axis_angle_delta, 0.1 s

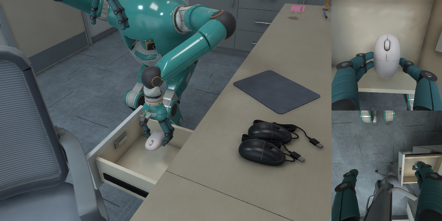R 434 67 437, 0 0 -100, 0 100 0, 126, tips 0 -75 146, 12 74 147, -12 74 147. L 586 334 100, 7 2 -100, -1 -100 -2, 53, tips 0 35 145, 12 -35 147, -12 -35 147. Camera 1180 753 740, -69 -43 -58, -49 87 -6

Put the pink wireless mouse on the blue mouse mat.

right position: 0.0 0.0 0.0
left position: -0.4 1.5 5.1; rotation: 0.00 0.00 -1.00 1.5; gripper: 3.8; thumb: 0.0 -1.2 -0.2; index: 0.0 1.0 -0.1; middle: 0.0 0.9 -0.1
